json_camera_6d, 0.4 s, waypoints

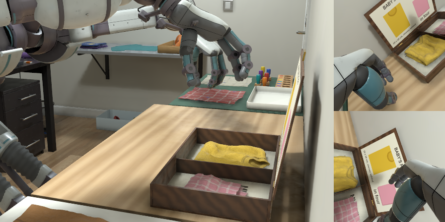R 108 -79 901, 19 97 -17, 95 -14 27, 94, tips 22 2 153, 29 116 155, 6 117 154. L 121 -93 1309, 0 96 26, -85 -14 51, 28, tips 22 -34 153, 30 -82 154, 5 -82 154. Base. Camera 438, 0 -96 -27
{"right": {"position": [0.108, -0.079, 0.901], "rotation": [-0.243, 0.209, 0.947, 0.952, -0.135, 0.274], "gripper": 0.094, "thumb": [0.022, 0.002, 0.153], "index": [0.029, 0.116, 0.155], "middle": [0.006, 0.117, 0.154]}, "left": {"position": [0.121, -0.093, 1.309], "rotation": [-0.530, 0.223, -0.818, -0.848, -0.143, 0.511], "gripper": 0.028, "thumb": [0.022, -0.034, 0.153], "index": [0.030, -0.082, 0.154], "middle": [0.005, -0.082, 0.154]}, "base": [0.000, 0.000, 0.000]}

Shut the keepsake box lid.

{"right": {"position": [0.128, -0.096, 0.905], "rotation": [-0.138, 0.150, 0.979, 0.956, -0.239, 0.171], "gripper": 0.062, "thumb": [0.022, 0.019, 0.153], "index": [0.029, 0.099, 0.155], "middle": [0.006, 0.099, 0.154]}, "left": {"position": [0.120, -0.093, 1.309], "rotation": [-0.530, 0.223, -0.818, -0.848, -0.143, 0.511], "gripper": 0.028, "thumb": [0.022, -0.034, 0.153], "index": [0.030, -0.082, 0.154], "middle": [0.005, -0.082, 0.154]}, "base": [0.000, 0.000, 0.000]}
